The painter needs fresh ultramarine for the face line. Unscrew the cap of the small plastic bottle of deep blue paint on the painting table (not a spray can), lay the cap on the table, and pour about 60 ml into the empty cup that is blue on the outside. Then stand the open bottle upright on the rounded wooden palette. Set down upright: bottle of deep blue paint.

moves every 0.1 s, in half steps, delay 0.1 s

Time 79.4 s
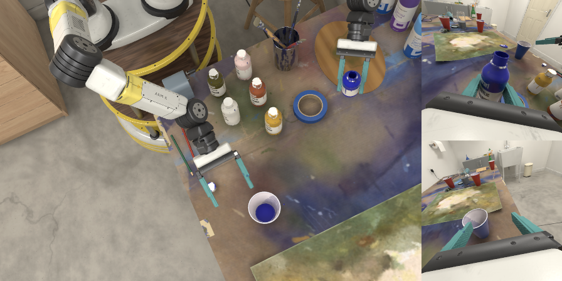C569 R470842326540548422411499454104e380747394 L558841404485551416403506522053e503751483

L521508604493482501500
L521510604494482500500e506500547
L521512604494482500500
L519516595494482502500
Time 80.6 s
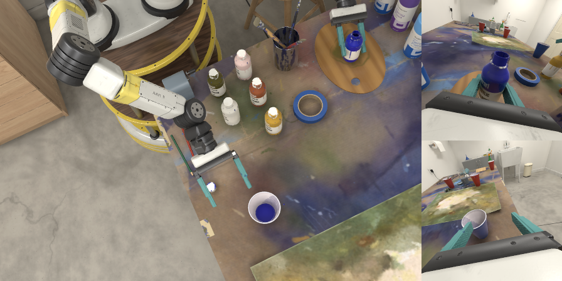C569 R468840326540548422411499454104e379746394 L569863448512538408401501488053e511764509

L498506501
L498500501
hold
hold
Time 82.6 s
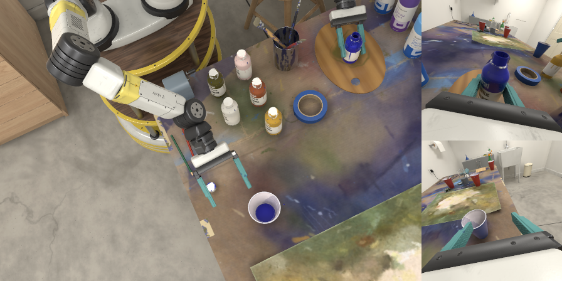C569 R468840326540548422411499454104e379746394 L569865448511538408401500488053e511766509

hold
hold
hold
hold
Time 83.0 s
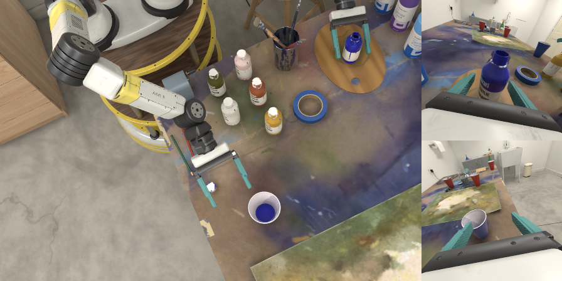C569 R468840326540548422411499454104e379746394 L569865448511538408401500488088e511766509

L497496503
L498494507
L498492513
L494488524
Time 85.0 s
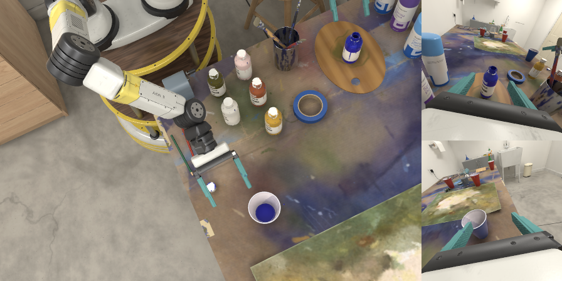C569 R468840326540548422411499454104e379746394 L566843470511538408401500488088e503750518

hold
hold
hold
hold
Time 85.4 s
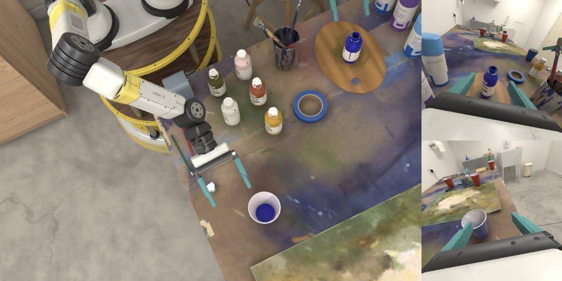C569 R468840326540548422411499454104e379746394 L566843470511538408401500488088e503750518

hold
hold
hold
hold
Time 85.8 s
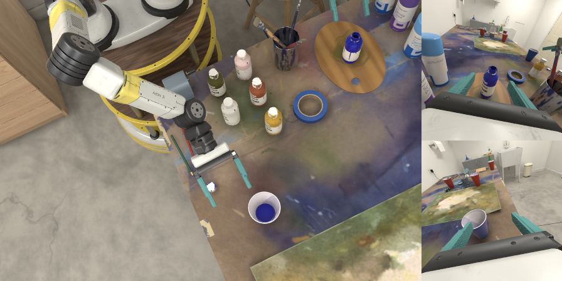C569 R468840326540548422411499454104e379746394 L566843470511538408401500488088e503750518

hold
hold
hold
hold
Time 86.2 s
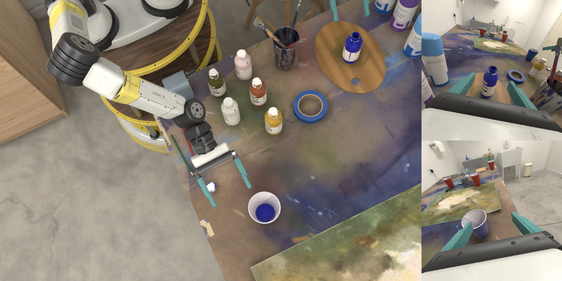C569 R468840326540548422411499454104e379746394 L566843470511538408401500488088e503750518

done
